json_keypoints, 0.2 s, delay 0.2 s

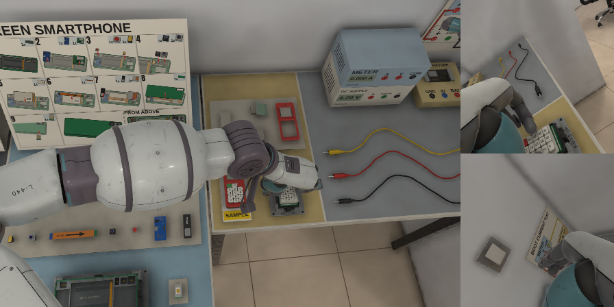R 634 -364 422, 91 25 -34, 16 -95 -27, 119, tips 21 -14 152, 30 130 154, 6 130 155. L 545 -92 30, 4 -6 -100, 13 99 -5, 16, tips 25 -32 134, 26 -82 135, 9 -56 79. Camera 296 160 861, 40 -15 -90, -23 -97 6
{"right": {"points": [525.6, -394.1, 463.5, 623.2, -298.2, 440.9, 645.3, -430.3, 403.6], "thumb": [21.3, -13.6, 151.9], "index": [29.9, 129.6, 153.6], "middle": [5.7, 130.2, 154.5]}, "left": {"points": [540.1, -85.1, 150.1, 547.7, -74.2, 29.5, 543.0, -110.2, 31.4], "thumb": [24.8, -32.1, 133.9], "index": [26.2, -82.1, 135.4], "middle": [8.7, -55.8, 78.9]}}

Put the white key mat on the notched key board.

{"right": {"points": [525.6, -393.7, 463.7, 623.2, -297.8, 441.1, 645.3, -429.9, 403.8], "thumb": [21.2, -13.5, 151.9]}, "left": {"points": [541.9, -90.8, 147.3, 545.3, -79.6, 27.4, 542.6, -100.7, 27.3], "thumb": [25.7, -43.8, 129.4], "index": [27.8, -71.2, 131.0], "middle": [8.5, -55.0, 79.4]}}
